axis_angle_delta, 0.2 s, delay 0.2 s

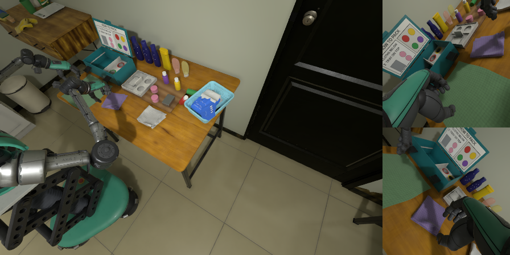R 523 -46 833, 1 0 -100, 95 30 1, 39, tips 15 20 124, 21 74 126, 4 73 125, -13 74 121, -27 76 109. L 557 231 821, 0 1 -100, -87 50 1, 35, tips 15 -22 124, 21 -71 125, 4 -72 126, -13 -72 121, -28 -74 109. Base. Camera 229 -819 1528, 42 30 -86, 48 -87 -7

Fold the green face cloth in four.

right position: 0.0 -0.1 0.0; rotation: 0.99 0.01 -0.10 0.1; gripper: 3.9; thumb: 0.0 -0.1 0.0; ring: 0.0 0.0 0.0; little: 0.0 0.0 0.0
left position: 0.0 -0.1 0.0; rotation: 1.00 0.01 0.01 0.1; gripper: 3.5; thumb: 0.0 0.0 0.0; index: 0.0 0.0 0.1; middle: 0.0 0.0 0.0; ring: 0.0 0.0 0.0; little: 0.0 0.0 0.0
base: 0.0 6.4 -0.1
